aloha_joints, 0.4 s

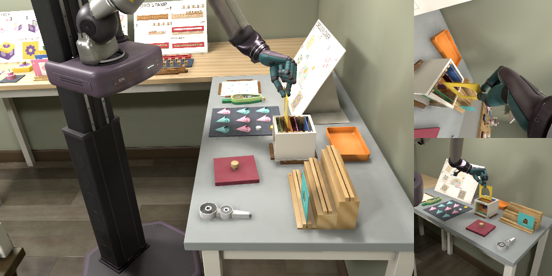R joints -20 56 33 105 61 -71 -89, 535 254 205, 44 -56 -70, 86 48 16, 0, tips 15 38 125, 17 50 125, 6 45 63, -10 42 56, -22 42 50. Torso joints 864. Base. Camera 981 -693 669, -54 67 -50, 81 59 -8
[-0.353, 0.970, 0.580, 1.827, 1.057, -1.240, -1.561, 0.00, 0.015, 0.038, 0.125, 0.017, 0.050, 0.125, 0.006, 0.045, 0.063, -0.010, 0.042, 0.056, -0.022, 0.042, 0.050, 0.864, 0.000, 0.000, 0.000]

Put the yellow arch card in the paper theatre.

[-0.365, 1.015, 0.570, 1.786, 1.075, -1.240, -1.568, 0.00, 0.017, 0.052, 0.120, 0.018, 0.043, 0.122, 0.006, 0.045, 0.063, -0.010, 0.042, 0.056, -0.021, 0.042, 0.050, 0.864, 0.000, 0.000, 0.000]
